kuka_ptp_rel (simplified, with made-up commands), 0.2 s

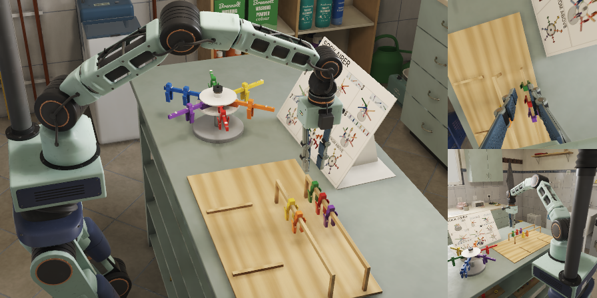R joints 26 49 21 67 -16 68 -96, 625 -160 1005, -2 1 -100, 100 0 -2, 28. Torso joints 408. Base. Camera 7 -1444 1980, 24 80 -55, 96 -28 0

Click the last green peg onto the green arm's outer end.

PTP_REL {A1 0.33, A2 2.20, A3 -0.40, A4 -1.29, A5 -0.34, A6 -0.92, A7 -0.80}
